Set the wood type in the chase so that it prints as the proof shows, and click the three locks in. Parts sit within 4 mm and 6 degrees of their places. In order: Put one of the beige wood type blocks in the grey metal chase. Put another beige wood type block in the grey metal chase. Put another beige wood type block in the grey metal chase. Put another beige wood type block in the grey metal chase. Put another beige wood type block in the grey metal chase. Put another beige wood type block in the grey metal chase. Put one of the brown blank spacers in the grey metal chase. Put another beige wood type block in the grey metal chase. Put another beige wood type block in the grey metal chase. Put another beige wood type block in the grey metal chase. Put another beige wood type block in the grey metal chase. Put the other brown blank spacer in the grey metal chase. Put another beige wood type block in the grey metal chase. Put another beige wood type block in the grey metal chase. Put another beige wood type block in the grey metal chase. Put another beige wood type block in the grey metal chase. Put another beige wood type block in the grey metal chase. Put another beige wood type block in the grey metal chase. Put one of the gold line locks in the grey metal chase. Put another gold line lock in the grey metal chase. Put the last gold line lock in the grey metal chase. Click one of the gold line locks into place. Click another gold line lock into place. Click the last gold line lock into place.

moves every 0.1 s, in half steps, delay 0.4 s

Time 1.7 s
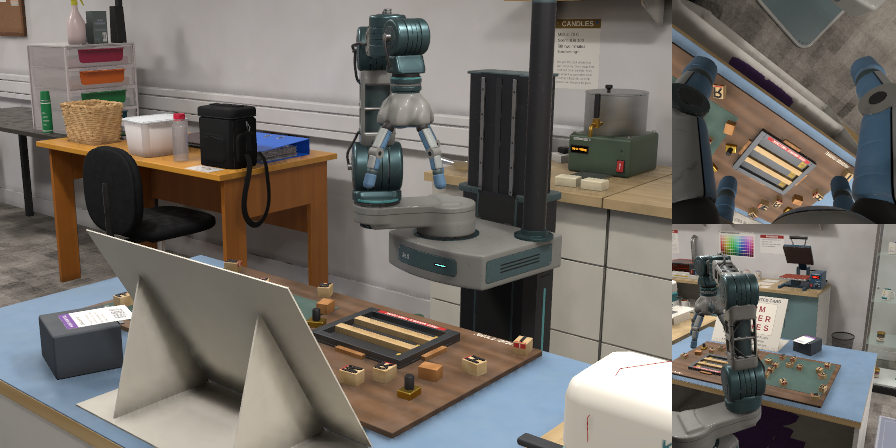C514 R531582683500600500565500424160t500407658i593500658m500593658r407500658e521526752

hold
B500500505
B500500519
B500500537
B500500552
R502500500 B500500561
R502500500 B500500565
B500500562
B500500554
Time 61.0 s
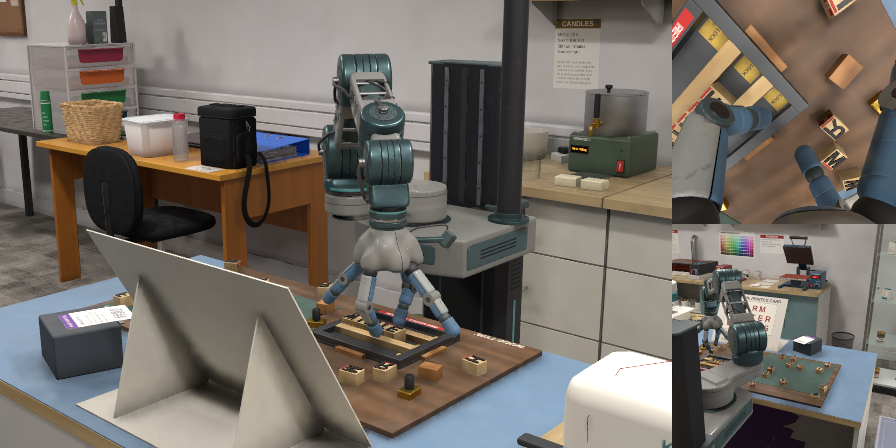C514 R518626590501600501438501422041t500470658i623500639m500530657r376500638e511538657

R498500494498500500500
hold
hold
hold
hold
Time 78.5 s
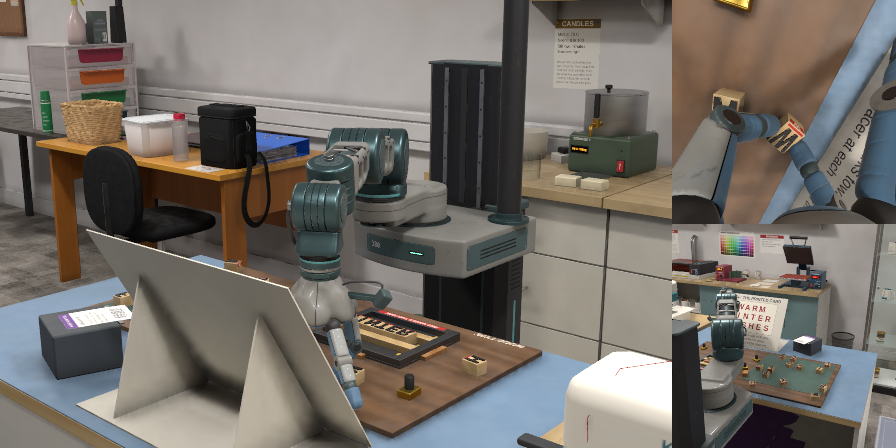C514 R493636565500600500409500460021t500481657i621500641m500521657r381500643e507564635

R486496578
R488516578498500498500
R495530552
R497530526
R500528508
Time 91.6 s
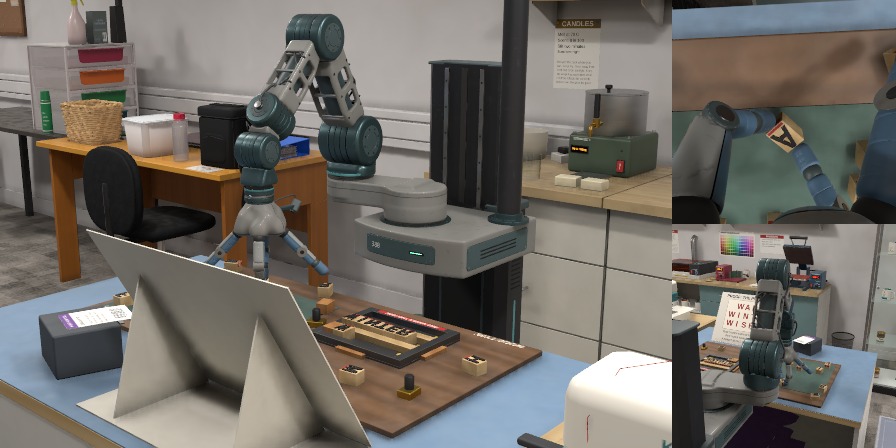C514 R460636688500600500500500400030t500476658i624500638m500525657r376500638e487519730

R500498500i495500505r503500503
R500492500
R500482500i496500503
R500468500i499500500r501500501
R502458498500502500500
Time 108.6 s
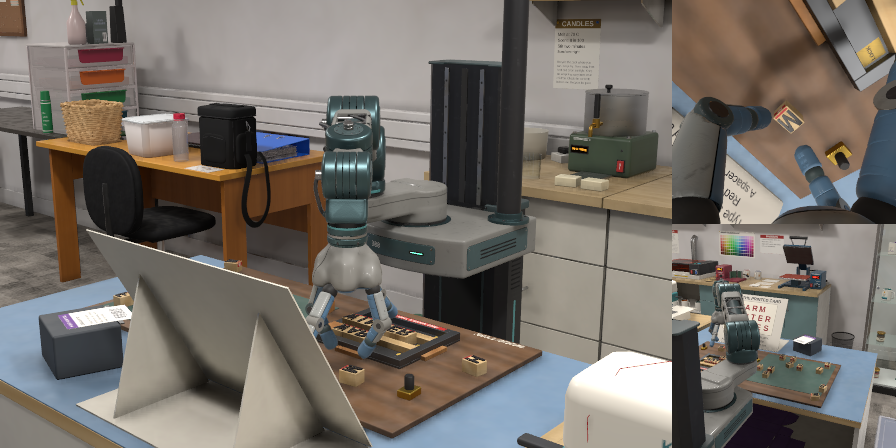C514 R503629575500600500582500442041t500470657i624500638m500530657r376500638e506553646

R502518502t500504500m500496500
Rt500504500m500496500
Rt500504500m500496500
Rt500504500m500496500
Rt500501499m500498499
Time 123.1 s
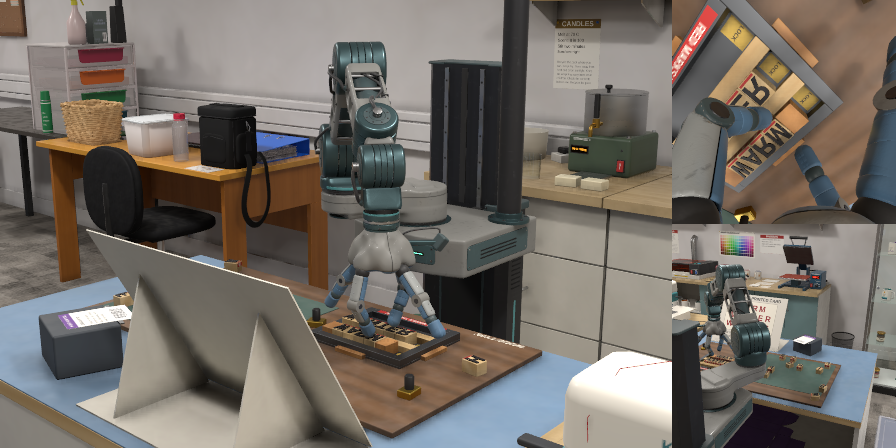C514 R515628608500600498429499430040t500471657i621500641m500530658r380500642e507528675

R429500612502530498500i501500499
R429498612502530500500
R431500610502530500500
R431500610504530500500
R431500612504530498500
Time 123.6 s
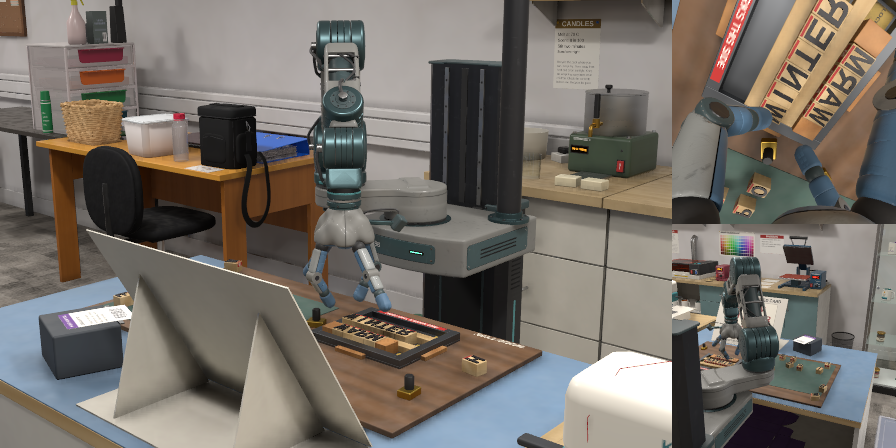C514 R498626636500600497413499451040t500470657i623500639m500530658r376500638e498519699

R431500612502530498500
R431500612502530500500
R431500612502530500500
R429500610502530500500
R429500610502530500500e498500568
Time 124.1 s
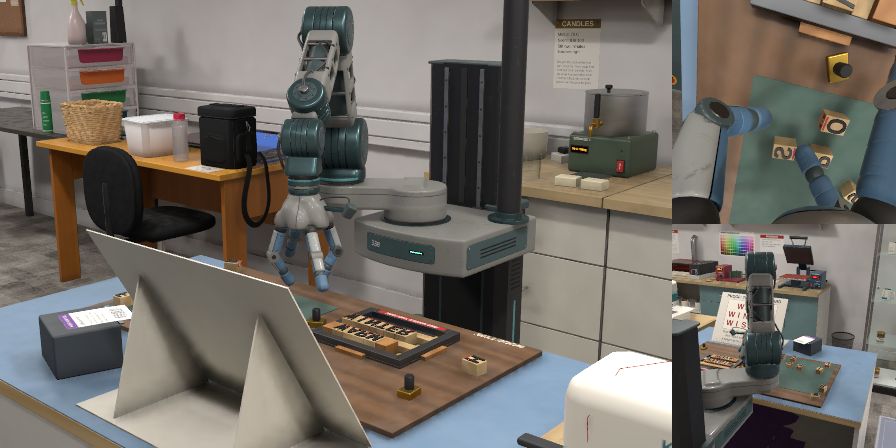C514 R479626665501600498403500477040t500470657i624500638m500530658r376500638e493514721

R431500610502530500500
R433500612502530500500
R431500610502530500500
R433500604502528500500
R439498596502526502500
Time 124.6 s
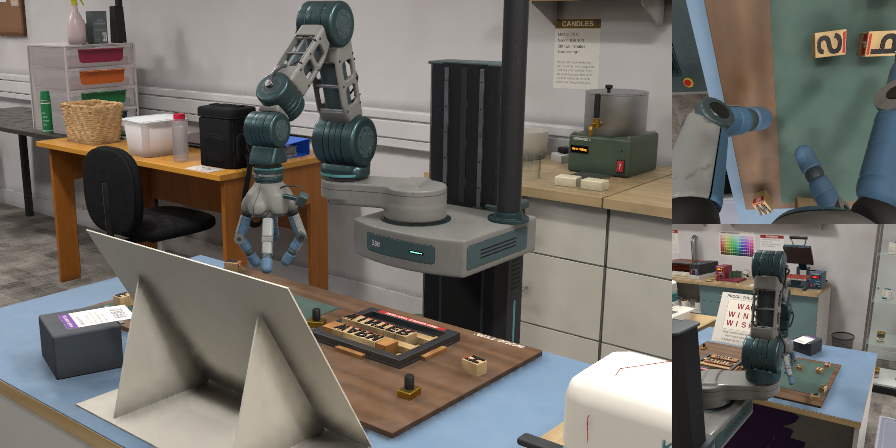C514 R461626695501600499400501504040t500470657i624500638m500530658r376500638e492512740

R456500571502520502500
R473500543502514500500
R487500520
R496500506
hold
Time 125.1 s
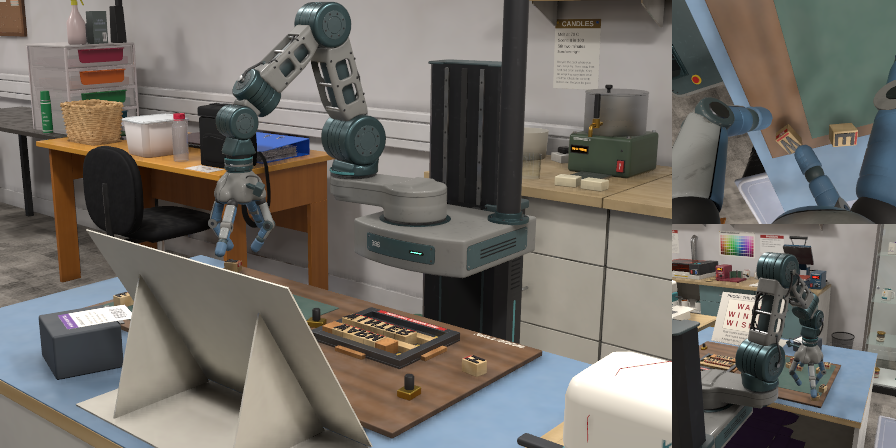C514 R444626723500600499404500529040t500470657i624500638m500530658r376500638e490513750

hold
hold
hold
R500500498
hold
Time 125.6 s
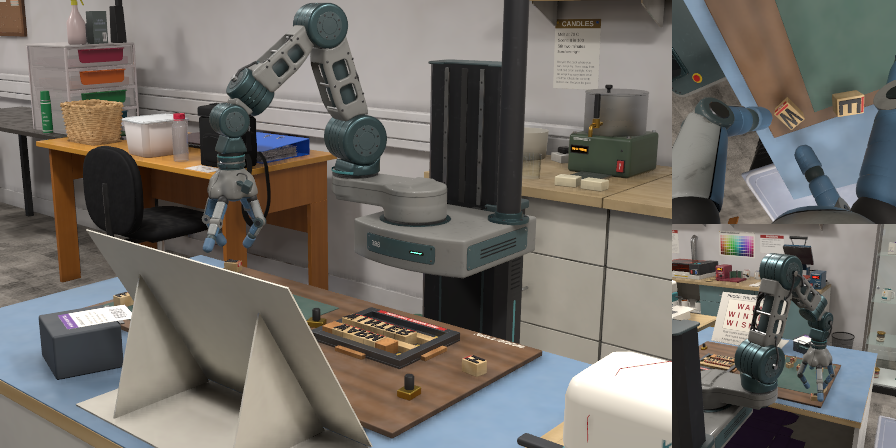C514 R442626726500600500406500533040t500470657i624500638m500530658r376500638e489513751

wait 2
R498504500
R498512498
R496524498500502500500
R494532498500504500500
R494536498
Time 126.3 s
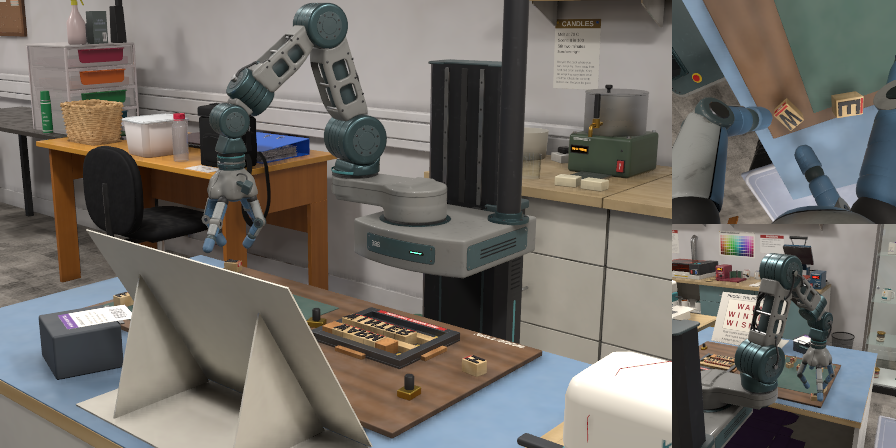C514 R442626726500600500406500533040t500470657i624500638m500530658r376500638e489513751

R496534498500502502500t500504501m500494500
R498526498
R500516500t500505500m500494500
R500508500t500506500m500494500
Rt500506500m500494500
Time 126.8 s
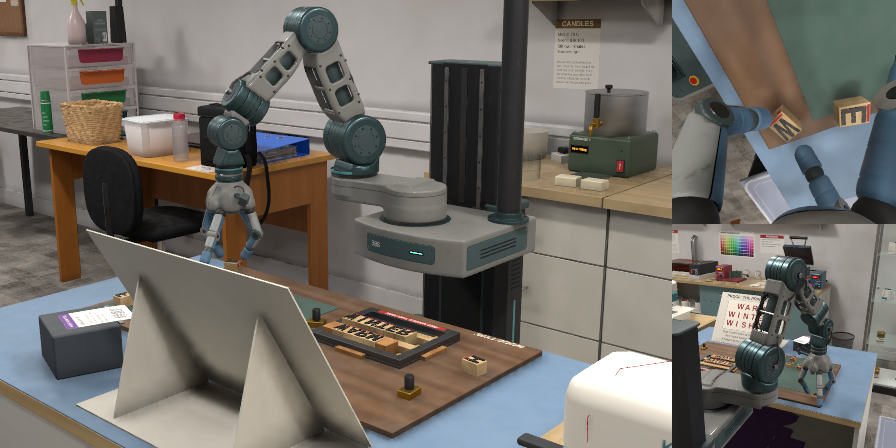C514 R440635726500600500406500535039t500471657i624500638m500529658r376500638e483516747

Rt500502499m500496498
Rt500502498i498500502r502500502
Ri497500503r503500503
Rr503500503
hold
R500492500
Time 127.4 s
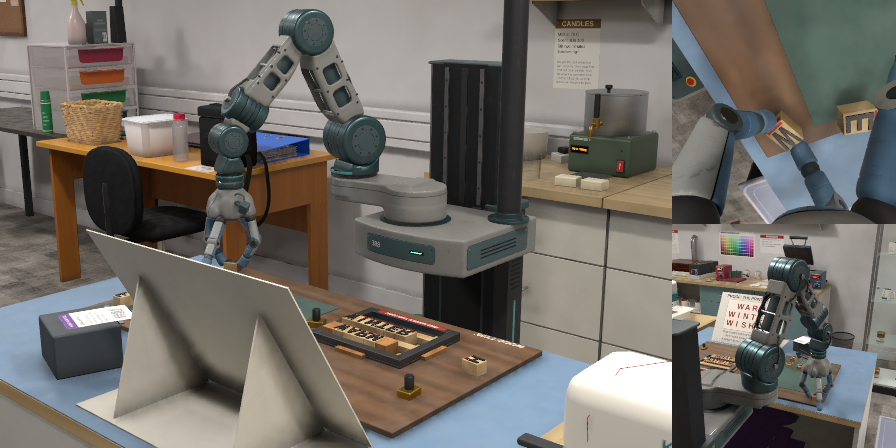C514 R440637726500600500406500535029t500476658i624500638m500524659r376500638e482516746

R500482500i499500501r501500501
R500470500
R504460496500498500500
R514456482500492500500
R533460463498486500500
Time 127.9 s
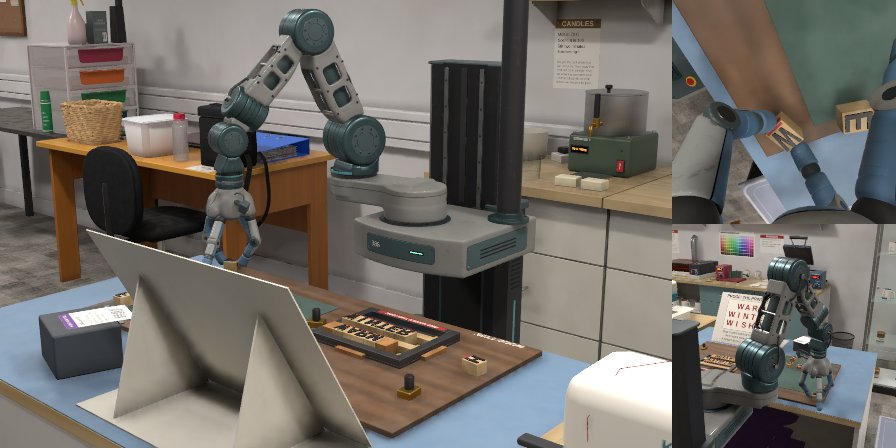C514 R440635726500600500406500535029t500476658i621500641m500524658r380500641e483516747

R558470436498476502500
R578482414498466502500
R589492398498460502500
R593498395498458502500
R595500395496456504500
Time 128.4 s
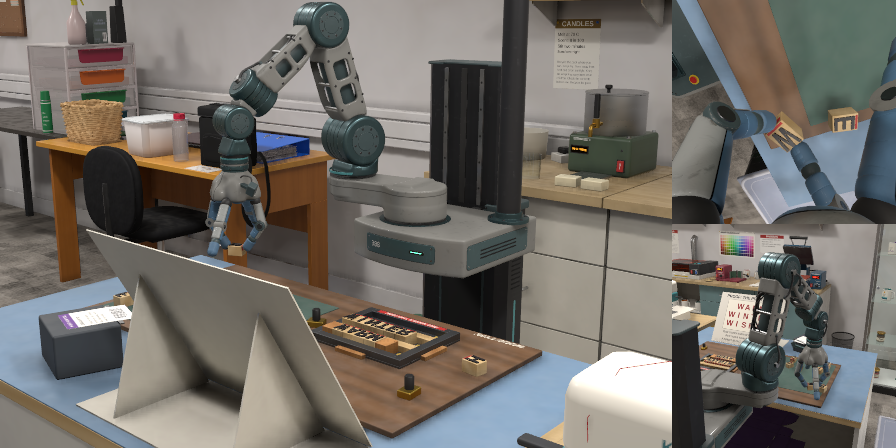C514 R447625718499600499403499525029t500476658i620500642m500524658r380500642e492512749

R597500395496456504500
R597500395498458504500e503504454
R595500395498458504500e505508446
R595498395498458504500
R595498395498458504500
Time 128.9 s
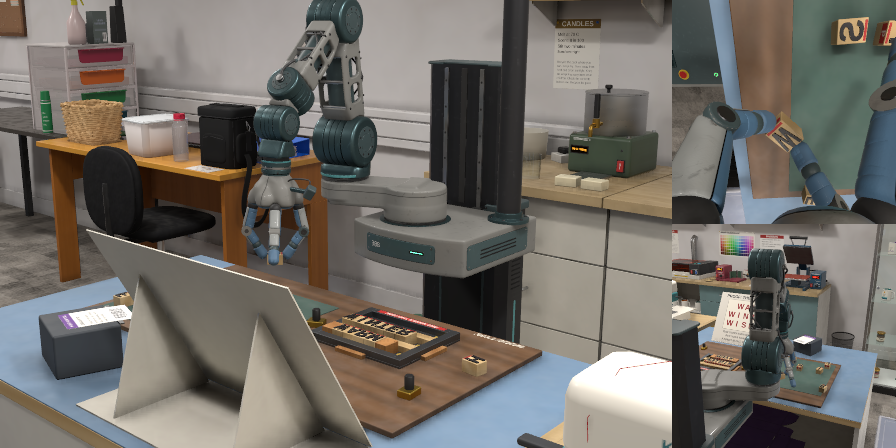C514 R471624690496600496401495487029t500476658i620500642m500524658r380500642e498510741

R593500393498458506500
R593502395498458506500
R591506400498460506500
R583512408498462504500
R562518434498472504500
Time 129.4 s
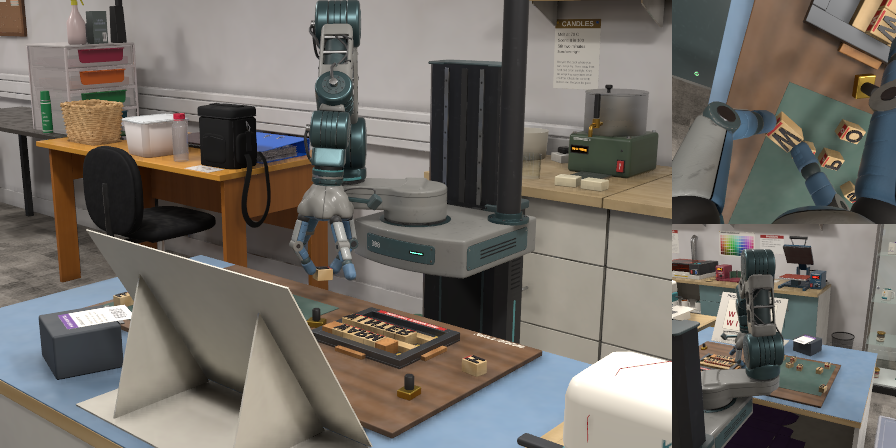C514 R496624662493599493413490451029t500476658i620500642m500524658r380500642e500512722

R537520459498484502500
R516512482498492500500
R504504494
hold
hold
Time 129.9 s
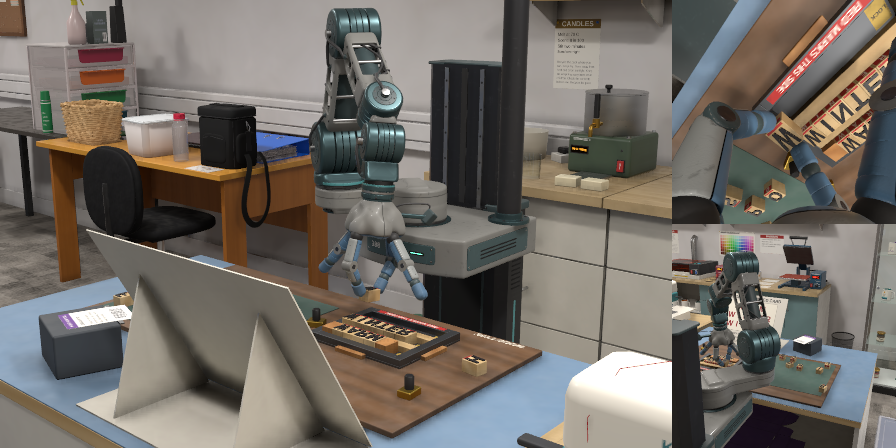C514 R515627642491599490431487429029t500476658i620500642m500524658r380500642e508516701

hold
hold
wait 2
R500510500
R500520500
R500522502
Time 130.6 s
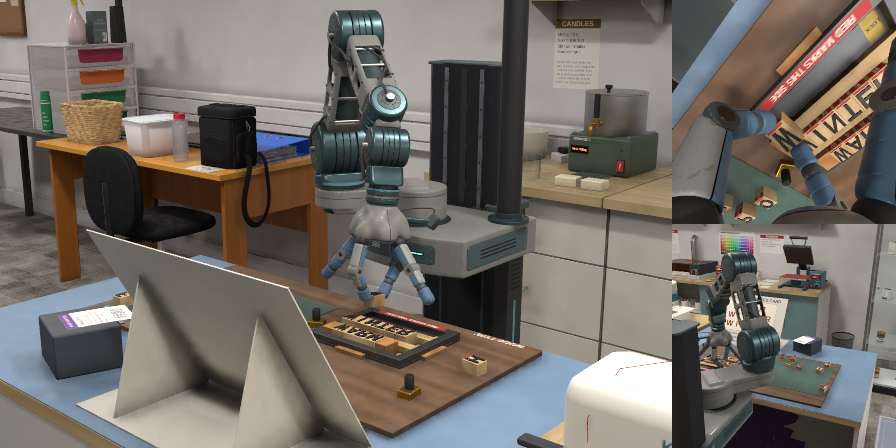C514 R515628641491599489432486428029t500476658i620500642m500524658r380500642e508517701

R498516502498502500500
R498510502
R498508502
R500504504
R500502504502500498500
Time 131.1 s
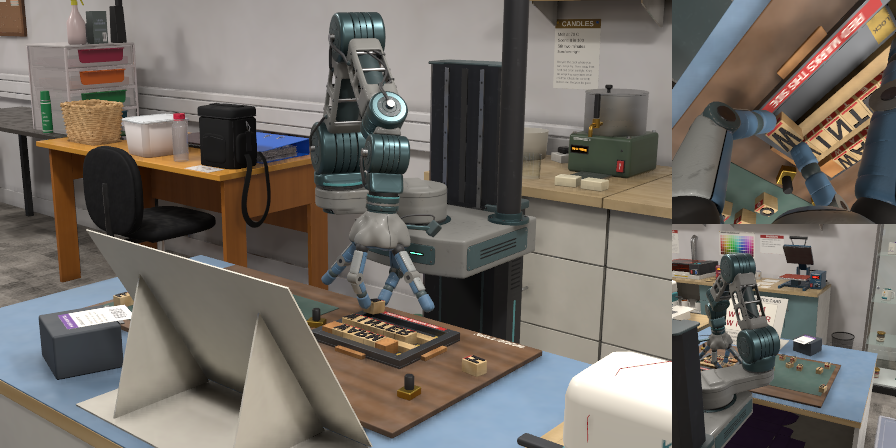C514 R515632641491599489432486428029t500476658i620500642m500524658r380500642e508518699

R498502502508500494500
R494504498512500490500
R494506498512498488500
R494508500512500488500
R494506500508500492500
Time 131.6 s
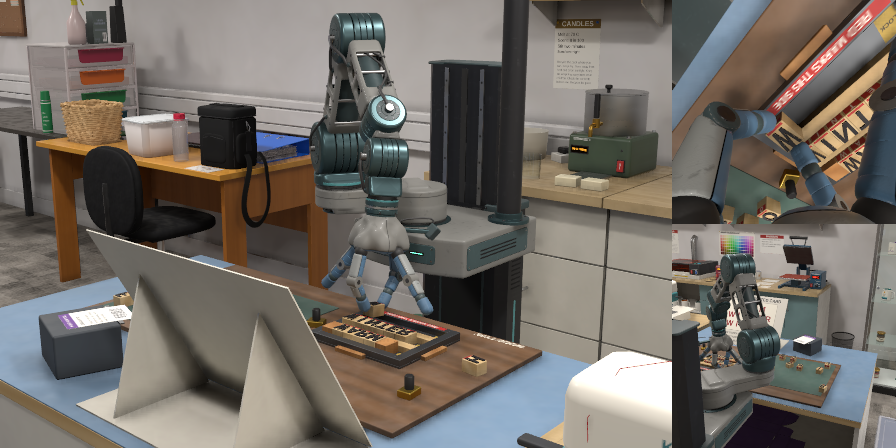C514 R515633642493599491431489428029t500476658i620500642m500524658r380500642e508518698

R496506502
hold
hold
hold
Rt500501499m500498499
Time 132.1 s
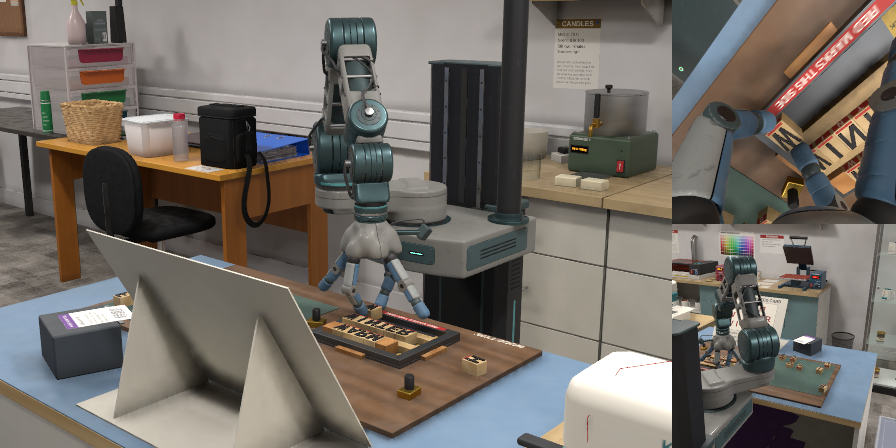C514 R513635642501600500431500427029t500476658i620500642m500524658r380500642e505520694

R500502500t500501500m500501500
R500500500t500498500m500502500
R500498500t500495500m500504500
R500496502t500496500m500504500
R502492502t500499500m500501500
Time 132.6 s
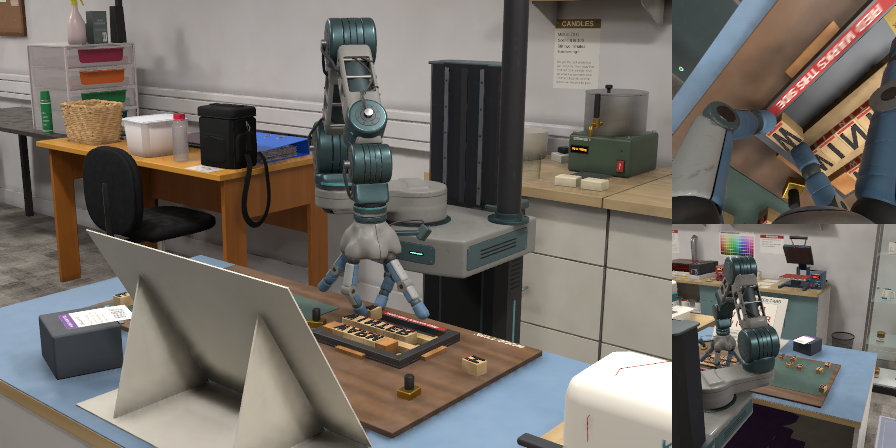C514 R513635642501600499431500427029t500476657i620500642m500524658r380500642e505520694

R502484502t500498500i502500499m500505500r498500498
R498478502500504500500i503500497m500503500r497500497
R482470506500516500500
R460466511500534500500i503500497r497500498
R429472520500562500500
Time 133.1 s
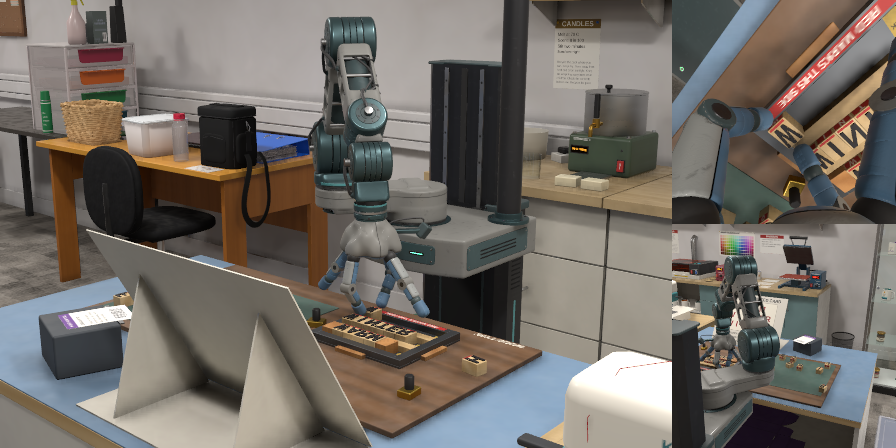C514 R514633642501600499431500427037t500472657i620500642m500528657r380500642e505519695

R405484529502586500500
R389494535502600498500r499500499
R385498535500606500500e461504535
R383498535500606500500
R385500537500606500500
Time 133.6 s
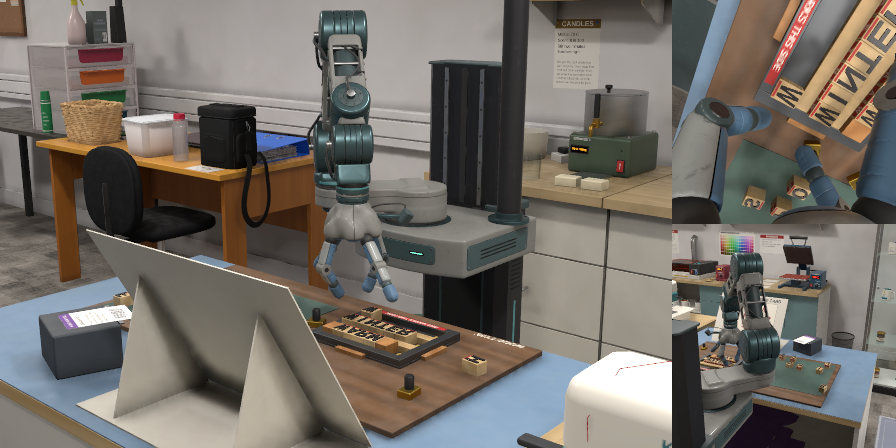C514 R500626646500600499407500463041t500470657i624500638m500530657r377500639e499516703

R383502535502606500500
R383500535502606500500
R383498537500606500500
R385500537500606502500
R385500535500606502500e454518509
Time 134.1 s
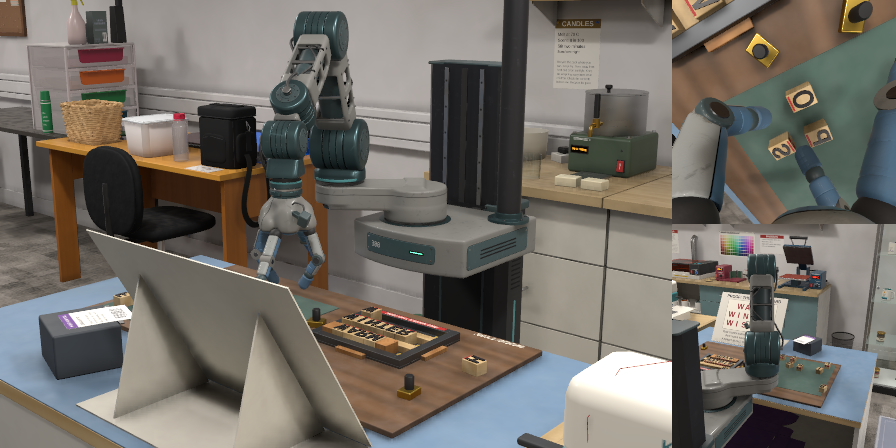C514 R469626656501600500417501556041t500470657i624500638m500530658r376500638e489518710

R385500535500606502500e450522507
R383500537500606500500e446524505
R389500533500602500500
R419502524502576502500
R452500515502546502500
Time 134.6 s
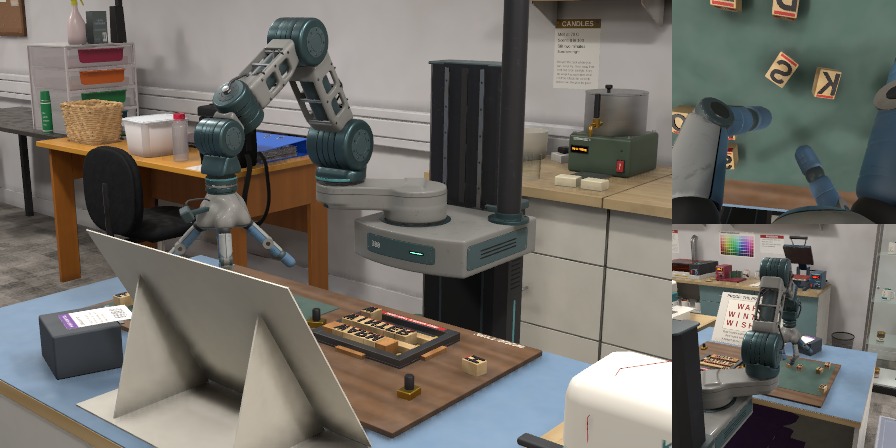C514 R438626666501600500501500600041t500470657i624500638m500530658r376500638e476521713

R468500509500530502500
R468500509500528502500
R468500509500528502500
R468500509500528500500e488496482
R466500509500530500500e493486462
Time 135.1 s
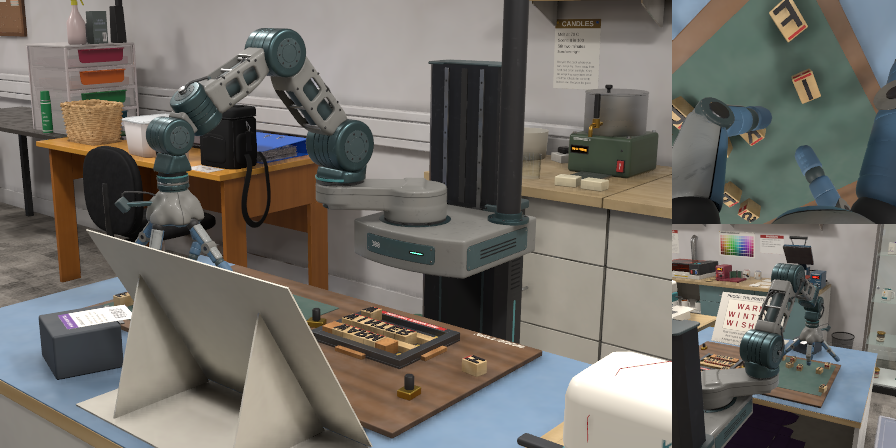C514 R419626672501600500560500580041t500470657i624500638m500530658r376500638e467526712

R468500507500530500500e497488452
R478498505502522502500e503494464
Re502498484
R498500504
R500502502500500500500
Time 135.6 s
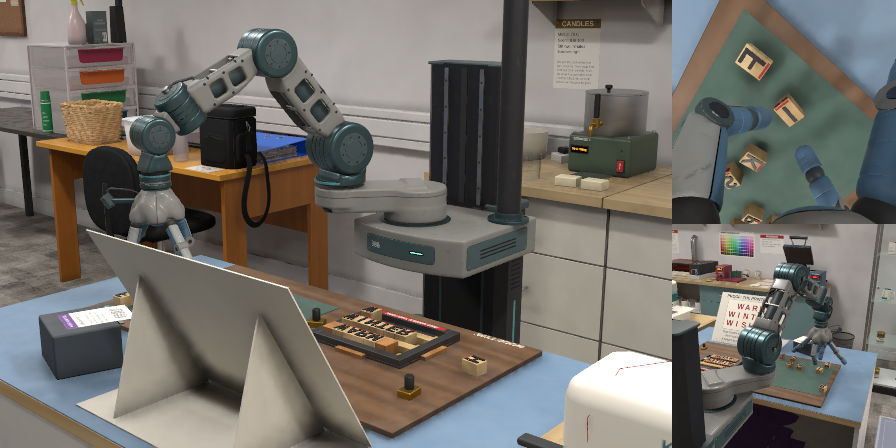C514 R410626674501600499579500561041t500470657i624500638m500530658r376500638e464525706

hold
hold
R500504502
R502510502
R504522504
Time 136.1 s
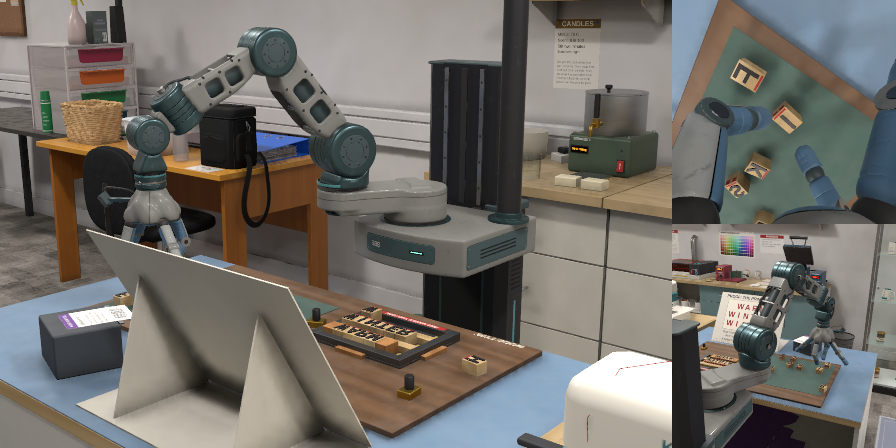C514 R409626675500600500582500558041t500470657i624500638m500530658r376500638e464525704

R504530506
R502534506
R502534504t500505500m500495500
R502526502
R500516500t500505500m500495500
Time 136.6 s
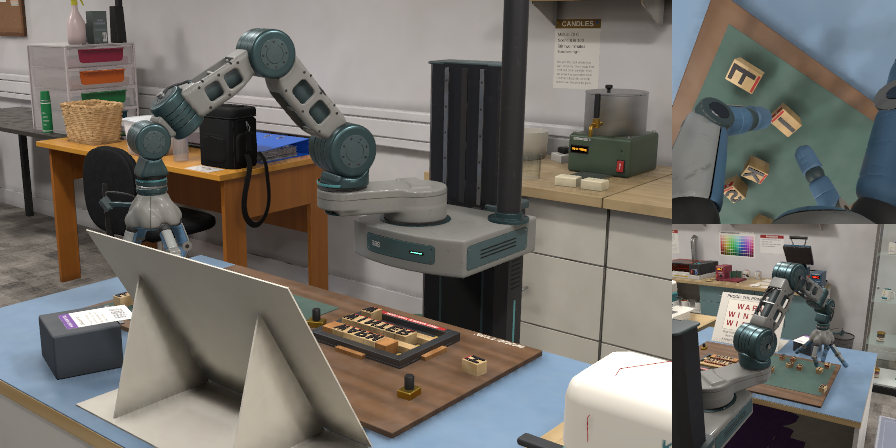C514 R410630675500600500582500558041t500470657i624500638m500530658r376500638e463526704

R500508500t500505500m500495500
Rt500505500m500495500
Rt500501500m500499500
Rt500501499i499500501m500496498r501500501
Ri497500502r503500502
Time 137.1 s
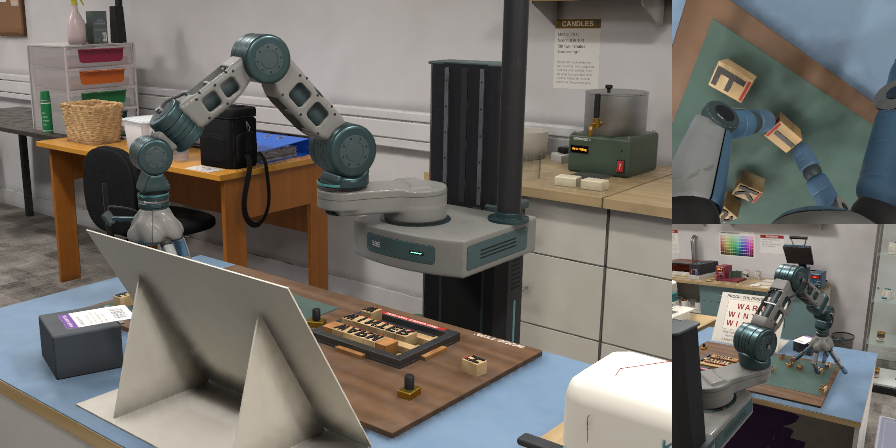C514 R410636676500600500582500558030t500476658i624500638m500525658r376500638e461528703

Rt500504499i497500503m500494498r503500503
R500498500t500504499i496500503m500495499r504500503
R500490500i495500504r505500504
R500482500
R500468500
R504458498500496500500
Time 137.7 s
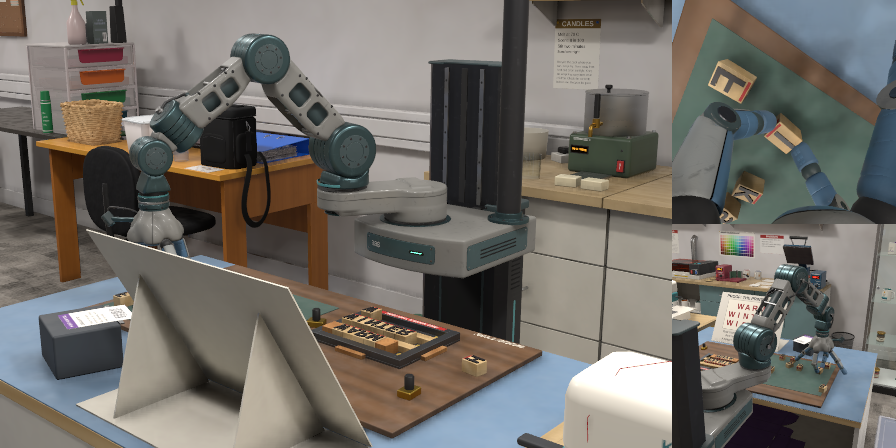C514 R410636676500600500582500558028t500477658i621500641m500524658r379500641e461528703

R520454493500482500500
R542458485500464502500
R575466474498436502500
R601478465498412502500
R617490459500400504500
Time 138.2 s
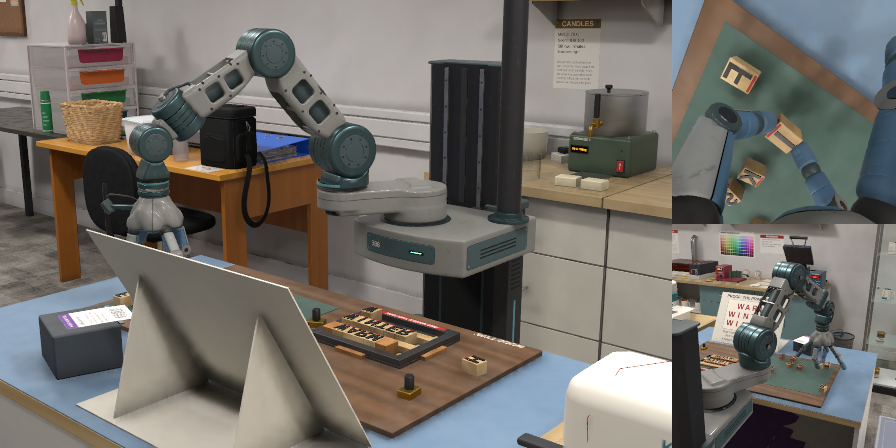C514 R411628675500600500578500562028t500477658i617500644m500524658r383500644e465524704

R623496457500396504500
R623498457500394504500e562480514
R623500457500394504500e556486514
R623500459502394506500e552488509
R623500457502394506500
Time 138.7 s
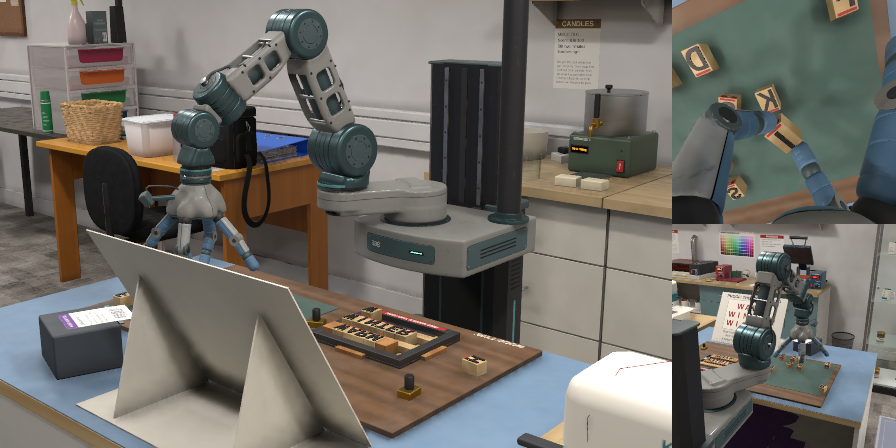C514 R437623666497600498512503599028t500477658i617500644m500524658r383500644e483514706

R623500457504394508500
R621500457504394508500
R623500455504394508500
R623500457506396508500
R623500457506396510500
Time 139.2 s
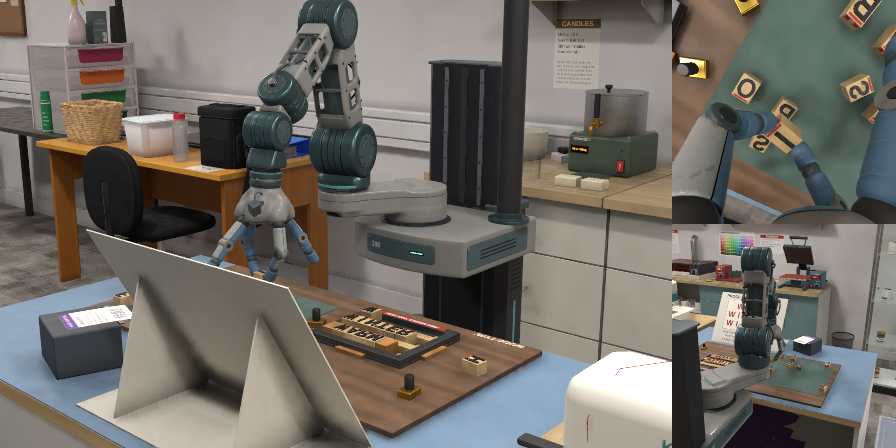C514 R470623655493600494424499565028t500477658i617500644m500524658r383500644e497511708

R621502457506396510500
R615510459506400510500
R605518463506410508500
R579524472504432506500
R548524483502458504500
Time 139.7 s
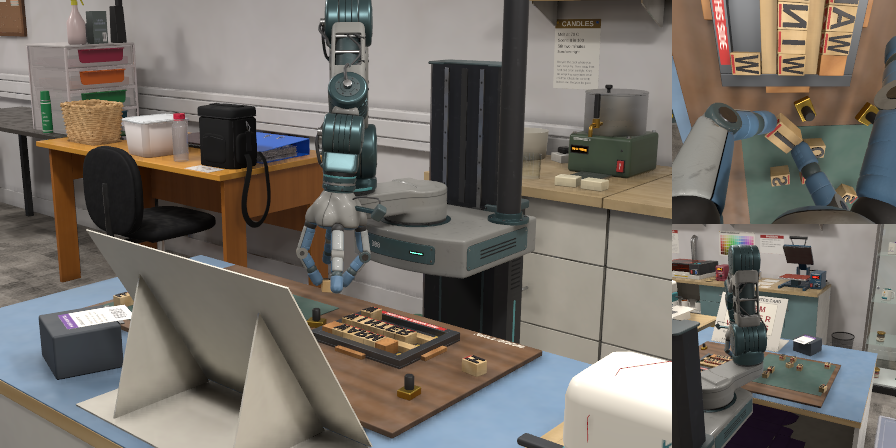C514 R502623643491599492404489474028t500477658i617500644m500524658r383500644e506511703

R522516493500480502500
hold
hold
hold
R500510500498500500500
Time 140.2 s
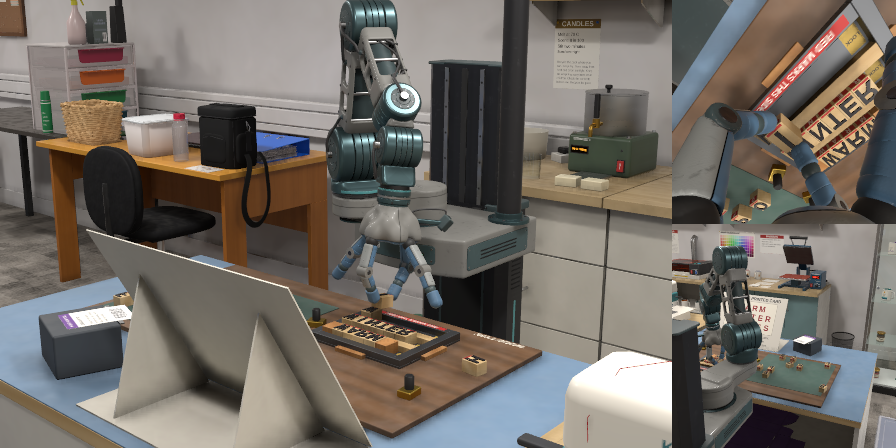C514 R520628637490599490433485428028t500477658i617500644m500524658r383500644e514512692

R500518500
R500520502498500500500
R498518504
R498512504
R498506502
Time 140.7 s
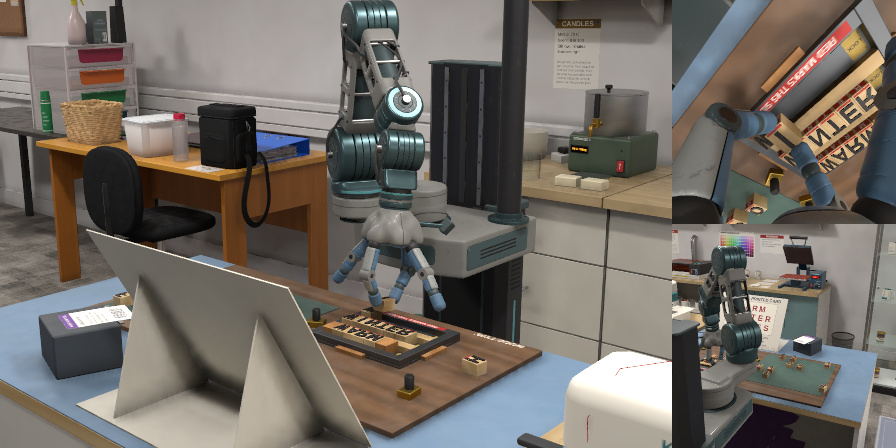C514 R520630636490599489433485428028t500477658i617500644m500524658r383500644e515512691

R500504502
R500502504502500498500
R498502502506500494500
R494504500512500490500
R492506498514500488500
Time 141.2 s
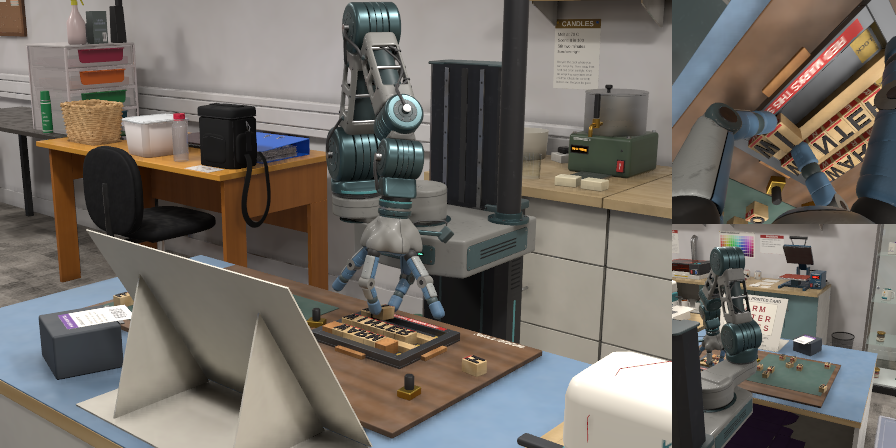C514 R520633637490599488433484428028t500477658i617500644m500524658r383500644e515513689

R492506498512500488500
R494506500506500492500
R496506502
hold
hold
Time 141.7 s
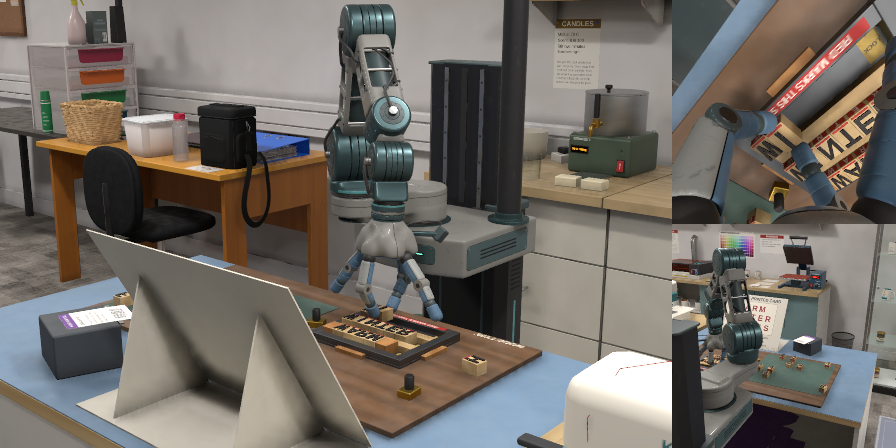C514 R519634637498600497432496427028t500477658i617500644m500524658r383500644e512514686

hold
R500500502t500501500m500497499
R500502502t500501500m500499500
Rt500498500m500502500
R500498502t500496500m500504500
R500496502t500493500i502500499m500505499r498500498
R502492502t500499499i503500497m500501499r497500497
R500484500t500501500
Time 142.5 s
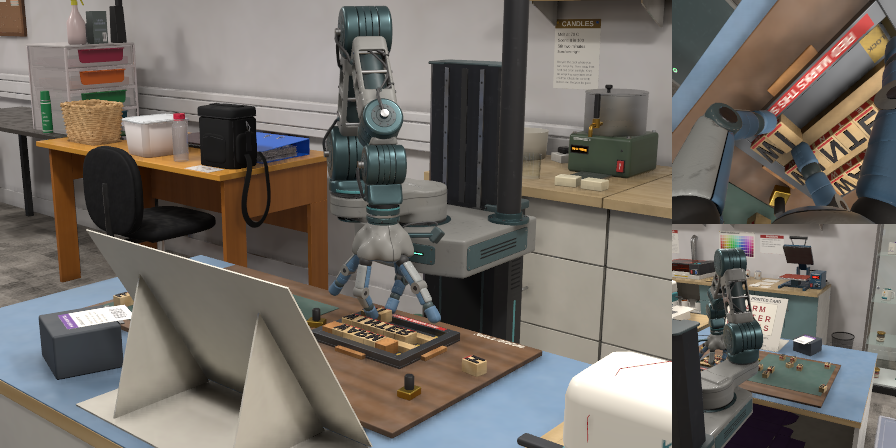C514 R518635638499600498432498427029t500477658i617500644m500525659r383500644e512515685

R498476502500502500500t500502500i503500498r497500498
R484470510500514500500i503500497m500498500r497500498
R467466521500530500500r497500498
R441474534500554498500i502500498r497500498
R421486546500574498500i502500498
